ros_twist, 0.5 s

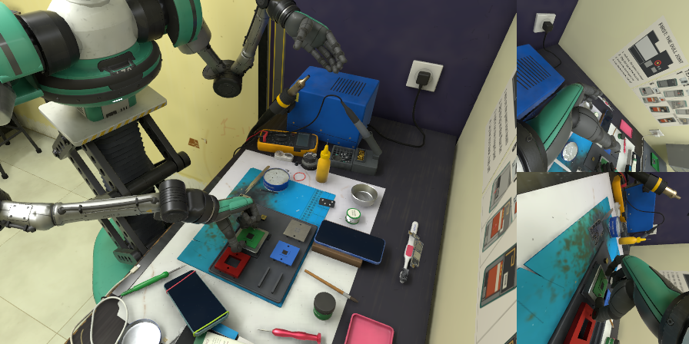R 532 -1 22, 59 16 -79, -26 97 0, 30, tips 15 16 108, 16 78 108, 6 45 64, -10 41 57, -22 40 52. L 458 315 329, 67 -70 -25, -60 -71 36, 96, tips 15 12 123, 21 -106 124, 4 -106 125, -13 -107 122, -28 -104 102. Camera 881 -373 660, -50 56 -66, 75 67 0

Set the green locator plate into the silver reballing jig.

right_twist: {linear: {x: -0.001, y: -0.001, z: 0.024}, angular: {x: -0.01, y: 0.06, z: -0.12}}
right_gripper: {position: 0.032}
right_thumb: {thumb_x: 0.000, thumb_y: 0.000, thumb_z: 0.000}
right_index: {index_x: 0.000, index_y: 0.000, index_z: 0.000}
right_middle: {middle_x: 0.000, middle_y: -0.002, middle_z: 0.010}
right_ring: {ring_x: -0.001, ring_y: 0.000, ring_z: 0.005}
right_little: {little_x: 0.000, little_y: 0.000, little_z: 0.003}
left_twist: {linear: {x: 0.000, y: 0.000, z: 0.000}, angular: {x: 0.00, y: 0.00, z: 0.00}}
left_gripper: {position: 0.096}
left_thumb: {thumb_x: 0.000, thumb_y: 0.000, thumb_z: 0.000}
left_index: {index_x: 0.000, index_y: 0.000, index_z: 0.000}
left_middle: {middle_x: 0.000, middle_y: 0.000, middle_z: 0.000}
left_ring: {ring_x: 0.000, ring_y: 0.000, ring_z: 0.000}
left_little: {little_x: 0.000, little_y: 0.000, little_z: 0.000}
